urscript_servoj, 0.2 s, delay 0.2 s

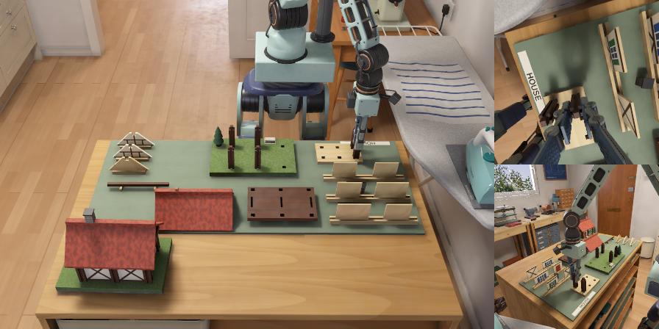R joints -18 27 15 119 -12 34 -50, 394 213 87, 1 1 -100, 100 1 1, 17. Torso joints 436. Base. Camera 1638 -92 1069, -75 -2 -66, -2 100 0
servoj([-0.3095, 0.4772, 0.2571, 2.0770, -0.2084, 0.5961, -0.8708])
rq_move(223)
set_torso([0.436])
set_base([0.000, 0.000, 0.0000])

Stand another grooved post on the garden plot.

servoj([-0.2007, 0.4022, 0.2776, 2.0950, -0.1746, 0.6502, -0.9865])
rq_move(237)
